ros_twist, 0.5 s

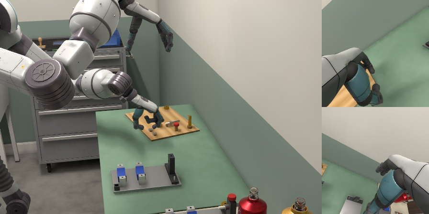R 700 -123 524, 0 0 -100, 100 0 0, 119, tips 21 -14 152, 30 130 154, 6 130 155. L 690 122 81, 0 1 -100, -99 -15 0, 21, tips 24 -28 133, 25 -85 136, 9 -54 93. Camera 699 -1644 892, 3 93 -37, 100 -3 -2

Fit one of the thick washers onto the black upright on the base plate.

right_twist: {linear: {x: 0.000, y: 0.000, z: 0.000}, angular: {x: 0.00, y: 0.00, z: 0.00}}
right_gripper: {position: 0.119}
right_thumb: {thumb_x: 0.000, thumb_y: 0.000, thumb_z: 0.000}
right_index: {index_x: 0.000, index_y: 0.000, index_z: 0.000}
right_middle: {middle_x: 0.000, middle_y: 0.000, middle_z: 0.000}
left_twist: {linear: {x: 0.054, y: 0.150, z: -0.042}, angular: {x: 0.00, y: 0.01, z: 0.00}}
left_gripper: {position: 0.018}
left_thumb: {thumb_x: 0.000, thumb_y: -0.006, thumb_z: -0.001}
left_index: {index_x: 0.001, index_y: 0.001, index_z: 0.000}
left_middle: {middle_x: 0.000, middle_y: 0.000, middle_z: 0.000}
